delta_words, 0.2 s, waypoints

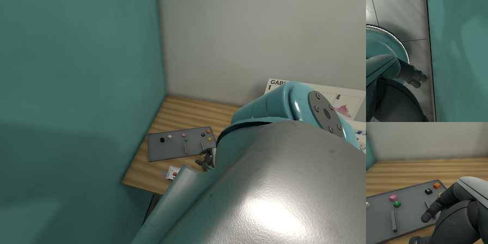R 75 616 345, -62 71 34, 48 0 88, 15, tips 15 26 124, 15 68 125, 7 44 74. L -285 717 -185, -38 24 89, -12 -97 21, 96, tips 15 12 123, 21 -106 124, 4 -106 125. Base. Head -58 48. Camera 696, 0 74 67, 100 0 0

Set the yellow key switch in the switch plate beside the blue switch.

R right 31 down 4 away 38 cw 6 open 1t500500500i500500500m500500500 L right 0 E501500
